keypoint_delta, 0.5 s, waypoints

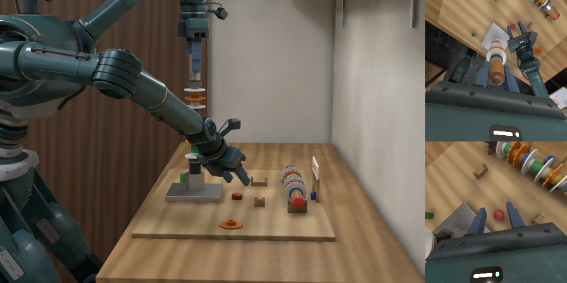R 62 388 1605, 44 70 56, 79 0 -62, 45. L -48 99 1639, 0 100 1, 31 1 -95, 28. Base. Camera 453, 0 18 98, 100 0 0

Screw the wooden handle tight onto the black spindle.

R500501500501499499501499499 L502501497468500534526500471 B500500500
